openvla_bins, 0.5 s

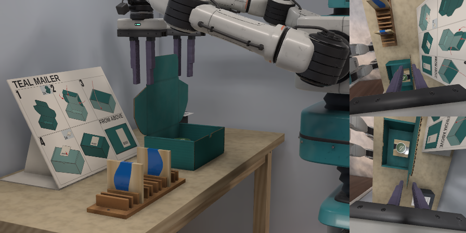R 30 -141 1796, -1 98 18, -90 -9 43, 30. L -86 -100 1531, 1 98 20, -92 -7 40, 30. Base. Camera 423, 0 -98 -18

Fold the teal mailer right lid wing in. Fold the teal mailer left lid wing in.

128 128 128 128 128 128 60 122 131 132 124 133 129 60 128 128 128
